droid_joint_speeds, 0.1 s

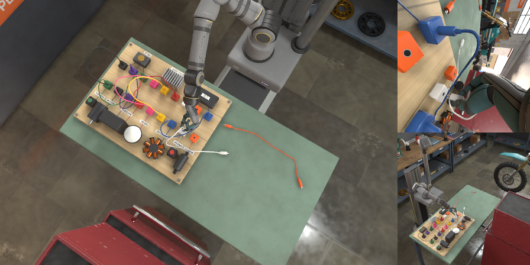R joints -103 -52 -110 113 -32 4 -90, 572 -78 65, 69 -28 -67, 37 93 -1, 1, tips 14 30 103, 15 50 105, 6 38 53. Torso joints 531. Base. Camera 785 127 1159, -20 -12 -97, -54 84 0

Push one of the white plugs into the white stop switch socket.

[0.00, 0.01, 0.01, 0.00, 0.00, 0.00, 0.01, 1.00, 0.000, 0.000, 0.000, 0.000, 0.000, 0.000, 0.000, 0.000, 0.000, 0.000, 0.000, 0.000, 0.00]
